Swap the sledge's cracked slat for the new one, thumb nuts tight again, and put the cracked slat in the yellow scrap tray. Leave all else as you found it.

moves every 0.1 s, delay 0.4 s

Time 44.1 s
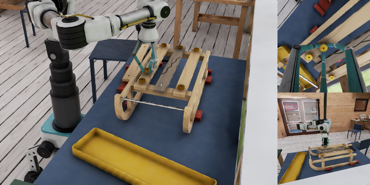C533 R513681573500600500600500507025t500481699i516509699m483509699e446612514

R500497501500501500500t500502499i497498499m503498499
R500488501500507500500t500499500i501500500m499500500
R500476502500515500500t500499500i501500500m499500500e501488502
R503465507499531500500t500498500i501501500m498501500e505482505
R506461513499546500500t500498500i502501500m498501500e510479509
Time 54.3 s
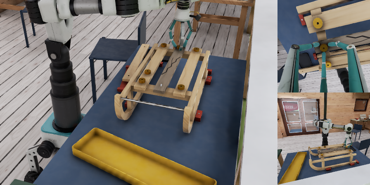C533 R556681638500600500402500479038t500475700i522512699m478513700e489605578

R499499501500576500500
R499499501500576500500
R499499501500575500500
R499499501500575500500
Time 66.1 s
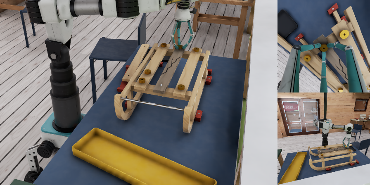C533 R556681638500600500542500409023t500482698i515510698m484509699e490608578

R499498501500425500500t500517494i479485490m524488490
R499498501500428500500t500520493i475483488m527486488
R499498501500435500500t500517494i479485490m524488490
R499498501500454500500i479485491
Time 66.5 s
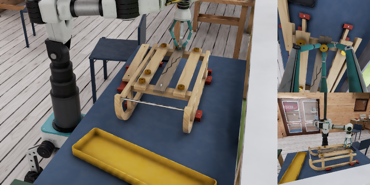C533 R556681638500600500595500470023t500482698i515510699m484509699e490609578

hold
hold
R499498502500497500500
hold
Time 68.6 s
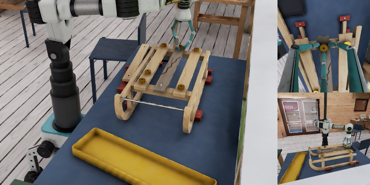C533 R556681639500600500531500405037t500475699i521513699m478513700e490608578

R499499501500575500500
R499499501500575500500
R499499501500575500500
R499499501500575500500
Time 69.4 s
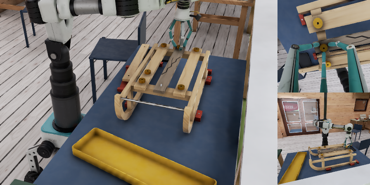C533 R556681638500600500405500469038t500475699i522513700m478513700e490606578

R499499502500575500500
R499499501500575500500
R499499501500575501500
R499499501500575501500
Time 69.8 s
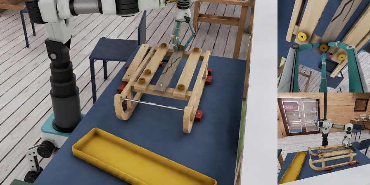C533 R556681639500600500419500558038t500475699i522513700m478513700e489604578

R499499501500575500500
R499499501500575500500
R499498501500570500500
R499499501500551500500
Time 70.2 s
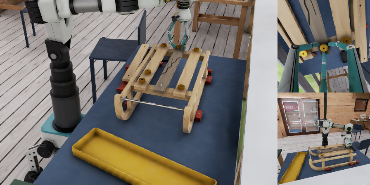C533 R556681638500600500478500598038t500475699i522513700m478513700e489603579

hold
hold
hold
R499499501500501500500
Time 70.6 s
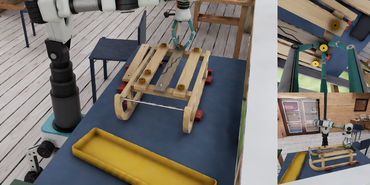C533 R556681638500600500552500586038t500475699i522513700m478513700e489602579

hold
hold
R499499501500497500500t500505500i496497500m505497500
R499499501500493500500
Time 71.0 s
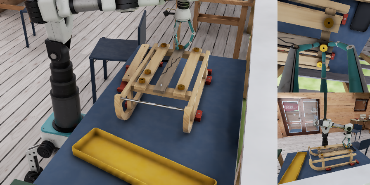C533 R556681639500600500560500580038t500475699i522513700m478513700e489601579

R499499501500487500500t500505500i496498500m505497500
R499499501500482500500t500504500i495498500m504498500
R499499501499473500500t500505499i494497498m506496498
R500499501499463500500t500512496i486491495m516491494
R500499501500449500500t500518493i478486490m525487489
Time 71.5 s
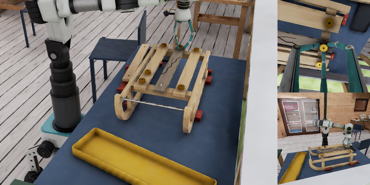C533 R556681639500600500555500584028t500480700i518510699m482510700e489602579

R500498501500438500500t500518493i478486490m525487489
R499498501500431500500m524487490
R499498502500427499500i477487490
R499498502500426500500m523486490
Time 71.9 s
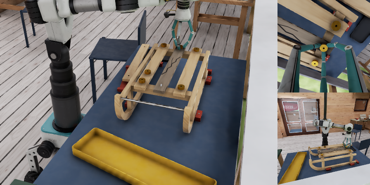C533 R556681638500600500513500599024t500482699i516509699m484509699e489603579

R499498501500425500500
R499498502500425500500t500518493i476485489m525485489
R499498501500425499500t500517494i478486490m524487490
R499498501500425499500t500518494i476485490m525486489
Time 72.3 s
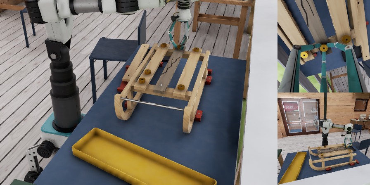C533 R556681638500600500438500578024t500482698i516510699m484509699e489604578

R499498501500425500500t500517495i478486491m524487490
R499498501500425500500t500518494i476485490m525486489e501502502
R499498501500425500500t500517494i478486490m524487490
R499498501500425499500
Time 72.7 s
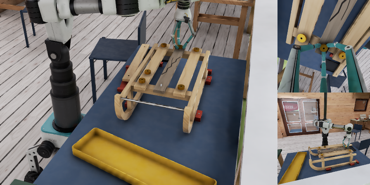C533 R556681638500600500402500517023t500482698i516509699m484509699e489606578

R499498501500425499500t500518494i476486490m525486489
R499498501500425500500t500517495i478487491m524487490
R499498501500425500500
R499498501500425500500i478486491
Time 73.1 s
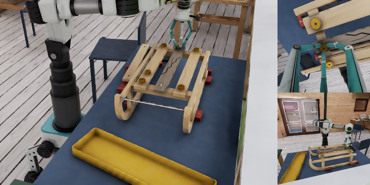C533 R556681638500600500421500439024t500482698i516509699m484509699e490606578

R499498501500425500500t500518494i477485490m526486489
R499498501500425500500t500517494i478486491m524487490
R499498501500425500500
R499498501500425500500i478487491
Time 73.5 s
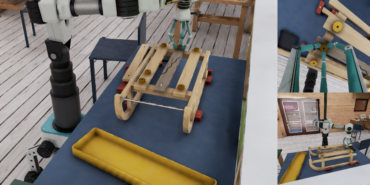C533 R556681638500600500491500400024t500482698i516509699m484509699e490607578

R499498501500425500500
R499498501500425500500t500519494i476486490m526486489
R499498501500425500500t500517494i478487490m524487490
R499498501500428500500t500520493i475485489m527486488
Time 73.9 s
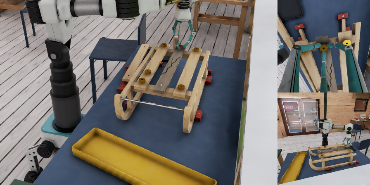C533 R556681638500600500575500434024t500482698i516509699m484509699e490608578

R499498501500435500500t500517494i478487490m524487490
R499498501500454500500
hold
Ri478487491
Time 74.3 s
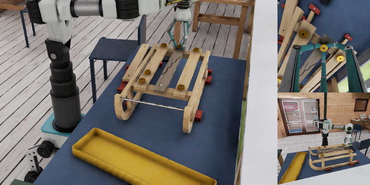C533 R556681638500600500600500509023t500482698i516509699m484509699e490609578

hold
hold
hold
R499498501500505500500t500509498i489493496m512493496
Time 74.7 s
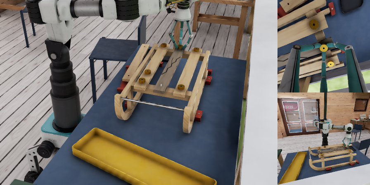C533 R556681638500600500592500539024t500482698i516509699m484509699e490610577

R499498501500512500500t500499500i500500501m500500501
R499498501500524500500i501501500m499500500
R499498501500535500500t500499500i501501500m499500500
R499499501500550500500t500499500i501501499m498500499
R499499502500562500500t500498500i501502500m498501500e500496502
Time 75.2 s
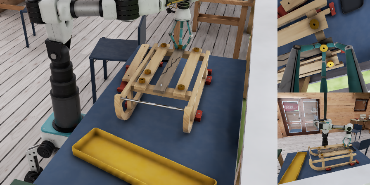C533 R556681638500600500595500532027t500480699i517509700m483510700e490610577

R499499502500570500500t500497500i502502500m497501500
R499499502499574500500m497502500
R499499501500575500500t500498500i502501500
R499499501500575500500
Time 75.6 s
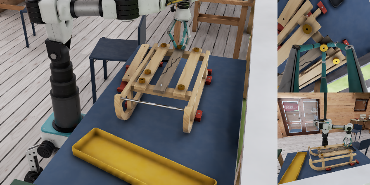C533 R556681638500600500599500487030t500479699i519510699m482511699e490609577

R499499501500575500500t500499500i501501500
R499499501500575500500
R499499501500575500500i501500500
R499499501500575500500
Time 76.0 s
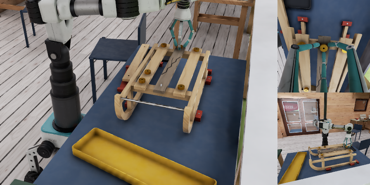C533 R556681639500600500550500413036t500476699i521512699m479513699e490608578

R499499501500576500500
R499499501499576500500
R499499501499576500500
R499499501500575500500
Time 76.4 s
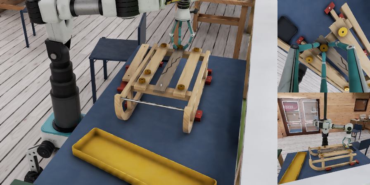C533 R556681639500600500479500402037t500475699i522512699m479513699e490607578

R499499501500575500500
R499499501500575500500
R499499501500575500500e500496502
R499499502499575500500
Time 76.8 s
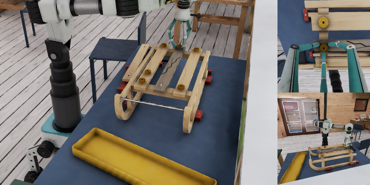C533 R556681638500600500413500450037t500475699i522512699m479513699e490606578

R499499501500575500500
R499499502500575500500
R499499501500576500500
R499499501500576500500
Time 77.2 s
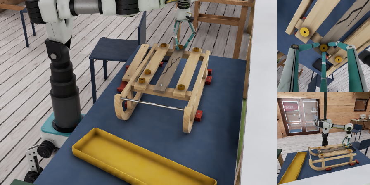C533 R556681638500600500408500540037t500475699i522512699m479513699e489605578

R499499501500576500500
R499499501500575500500
R499499501500574500500
R499498501500570500500
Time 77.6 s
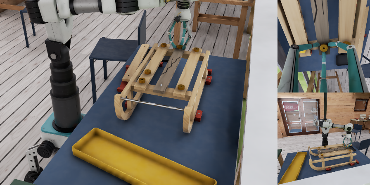C533 R556681639500600500458500591037t500475699i522512699m479513699e489603578

R499498502500551500500
R499499501
hold
hold
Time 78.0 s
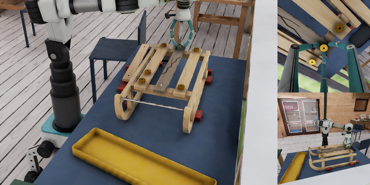C533 R556681639500600500538500593037t500475699i522512699m479513699e489602579

hold
hold
R499499501500497500500t500503500i496498500m504498500
R499499501500493500500
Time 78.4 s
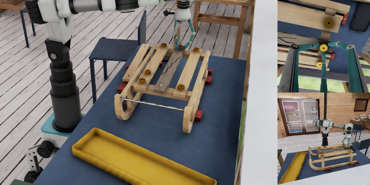C533 R556681638500600500560500580037t500475699i522512699m479513699e489602579

R499499501500487500500t500503500i496498500m504498500
R499499501500482500500t500503500i496498500m504497500e501499503
R499499501500473500500t500503501i496498500
R499499501500463500500t500499501i501500500m499500500
R499499501500449500500t500503499i495496498m506498498
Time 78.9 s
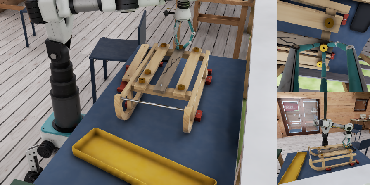C533 R556681638500600500555500584030t500478699i518510699m482511699e489602579

R499499501500438500500t500508497i489492496m513495496
R499498501500431500500t500511496i484490494m517491494
R499498501499427500500
R499498501500426499500
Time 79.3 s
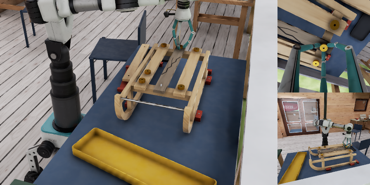C533 R556681639500600500528500596028t500479700i517510700m482509700e489602579

R499498501500425499500
R499498501500425500500m516493494
R499498501500425500500
R499498501500425500500
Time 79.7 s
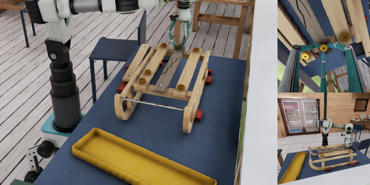C533 R556681638500600500455500589024t500481698i515510699m484508699e489603579

R499498501500425499500
R499498501500425499500
R499498501500425499500
R500498501500425500500
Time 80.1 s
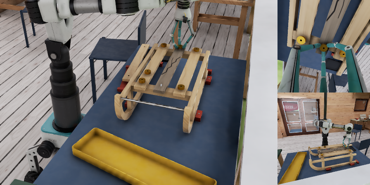C533 R556681639499600500404499527024t500481698i515510699m484508699e489605578

R500498501500425500500
R499498501500425500500
R499498501500425499500
R499498501500425499500i487489494
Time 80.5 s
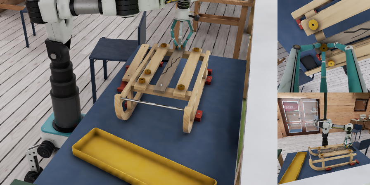C533 R556681638500600500415500447024t500481698i515510699m484508699e490606578

R499498502500425500500
R499499502500425500500
R500499502500425500500i485492495
R499499501500425500500
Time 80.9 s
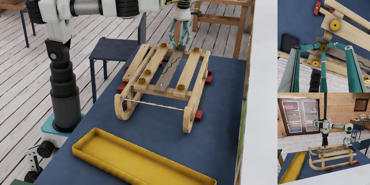C533 R556680638500600500492500400024t500481698i516509699m484509699e490607578

R499498501500425500500
R499499501500425500500
R499499502500425500500
R499499501500428500500
